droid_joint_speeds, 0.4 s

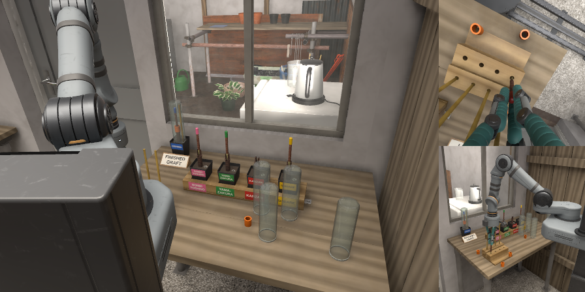R joints -33 16 46 125 8 10 -49, 487 180 139, 1 3 -100, -80 60 1, 9. Torso joints 885. Base. Camera -339 -234 723, 87 8 -48, 6 -100 -5

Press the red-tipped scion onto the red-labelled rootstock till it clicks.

[0.17, -0.03, -0.75, 0.15, -0.43, 0.70, -0.08, 1.00, 0.000, 0.000, 0.000, 0.000]
